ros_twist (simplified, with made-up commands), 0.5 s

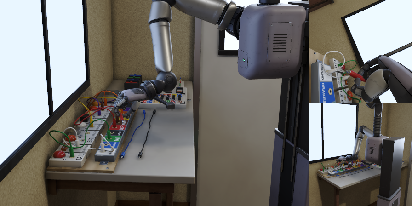R 506 -52 121, 58 3 -81, 71 47 53, 2, tips 14 28 90, 16 46 91, 5 38 53, -9 36 47. Base. Camera 586 1248 543, -14 -95 -28, -99 15 0

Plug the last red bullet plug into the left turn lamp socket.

twist: {linear: {x: 0.134, y: -0.062, z: 0.027}, angular: {x: -1.08, y: -0.02, z: -0.16}}
gripper: {position: 0.000}
thumb: {thumb_x: 0.001, thumb_y: 0.002, thumb_z: 0.000}
index: {index_x: 0.001, index_y: 0.000, index_z: 0.000}
middle: {middle_x: 0.000, middle_y: 0.000, middle_z: 0.000}
ring: {ring_x: 0.000, ring_y: 0.000, ring_z: 0.000}
cmd_vel: {linear: {x: 0.000, y: 0.000}, angular: {z: 0.000}}
